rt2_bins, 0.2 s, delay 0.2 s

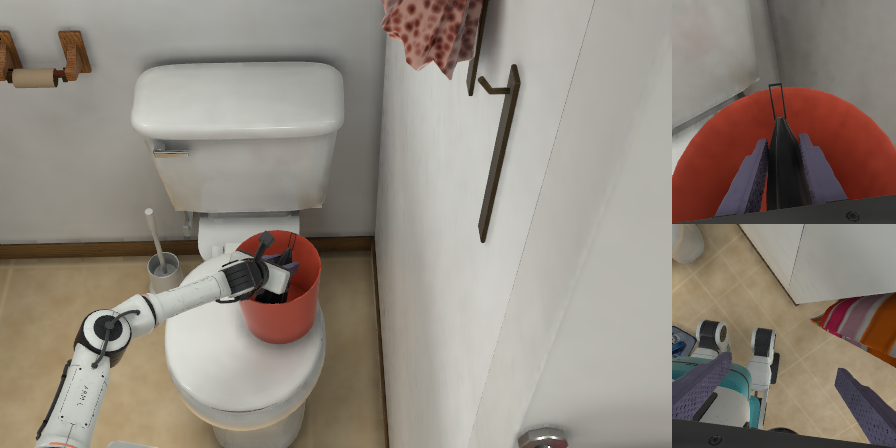R 259 -216 534, 0 0 -100, 0 -100 0, 128. L 755 465 155, 68 21 -70, 30 -95 0, 37. Camera 10 -395 1755, 45 42 -79, 69 -73 0

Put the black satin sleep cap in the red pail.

0 128 128 128 128 128 128 0 128 128 127 128 128 128 190
